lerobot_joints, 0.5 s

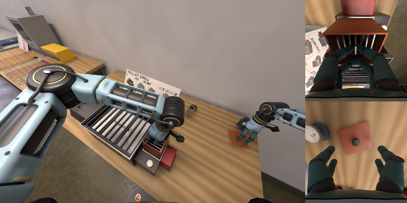R joints 94 79 -121 81 -84 63 29, 420 -531 80, 0 0 -100, -87 48 0, 98, tips 19 -56 131, 19 58 132, -19 58 132, -19 -58 132. L joints 99 7 -101 110 -89 92 -109, 338 -9 210, 11 22 -97, -86 51 2, 0, tips 19 6 131, 19 -9 130, -19 -6 130, -19 6 130. Torso joints 720. Base. Head 0 47. Camera 133 -3 660, 68 0 -73, 0 -100 0
{"right_j1.pos": 93.7, "right_j2.pos": 79.4, "right_j3.pos": -121.3, "right_j4.pos": 80.7, "right_j5.pos": -84.3, "right_j6.pos": 62.6, "right_j7.pos": 28.7, "right_grip.pos": 88, "right_thumb_x.pos": 18.9, "right_thumb_y.pos": -56.4, "right_thumb_z.pos": 131.4, "right_index_x.pos": 18.6, "right_index_y.pos": 57.7, "right_index_z.pos": 131.7, "right_middle_x.pos": -18.6, "right_middle_y.pos": 57.7, "right_middle_z.pos": 131.6, "right_ring_x.pos": -18.6, "right_ring_y.pos": -58.4, "right_ring_z.pos": 131.8, "left_j1.pos": 99.1, "left_j2.pos": 6.8, "left_j3.pos": -101.0, "left_j4.pos": 109.8, "left_j5.pos": -88.6, "left_j6.pos": 91.6, "left_j7.pos": -108.6, "left_grip.pos": 0, "left_thumb_x.pos": 18.7, "left_thumb_y.pos": 6.5, "left_thumb_z.pos": 131.1, "left_index_x.pos": 18.6, "left_index_y.pos": -8.9, "left_index_z.pos": 130.4, "left_middle_x.pos": -18.6, "left_middle_y.pos": -5.9, "left_middle_z.pos": 130.0, "left_ring_x.pos": -18.6, "left_ring_y.pos": 5.6, "left_ring_z.pos": 130.2, "t1.pos": 720.4, "forward.pos": 0.0, "left.pos": 0.0, "turn_left.pos": 0.0, "pan.pos": 0.0, "tilt.pos": 47.0}

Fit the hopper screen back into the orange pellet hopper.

{"right_j1.pos": 93.4, "right_j2.pos": 79.2, "right_j3.pos": -121.3, "right_j4.pos": 80.5, "right_j5.pos": -84.1, "right_j6.pos": 62.4, "right_j7.pos": 28.7, "right_grip.pos": 52, "right_thumb_x.pos": 18.9, "right_thumb_y.pos": -34.3, "right_thumb_z.pos": 131.0, "right_index_x.pos": 18.6, "right_index_y.pos": 37.0, "right_index_z.pos": 131.3, "right_middle_x.pos": -18.6, "right_middle_y.pos": 36.7, "right_middle_z.pos": 131.2, "right_ring_x.pos": -18.6, "right_ring_y.pos": -39.0, "right_ring_z.pos": 131.5, "left_j1.pos": 100.1, "left_j2.pos": 7.8, "left_j3.pos": -99.7, "left_j4.pos": 110.4, "left_j5.pos": -87.2, "left_j6.pos": 92.6, "left_j7.pos": -108.6, "left_grip.pos": 15, "left_thumb_x.pos": 18.7, "left_thumb_y.pos": 16.6, "left_thumb_z.pos": 131.2, "left_index_x.pos": 18.6, "left_index_y.pos": -16.3, "left_index_z.pos": 131.1, "left_middle_x.pos": -18.6, "left_middle_y.pos": -13.9, "left_middle_z.pos": 130.7, "left_ring_x.pos": -18.6, "left_ring_y.pos": 14.1, "left_ring_z.pos": 130.5, "t1.pos": 720.5, "forward.pos": 0.0, "left.pos": 0.0, "turn_left.pos": 0.0, "pan.pos": 0.0, "tilt.pos": 47.0}
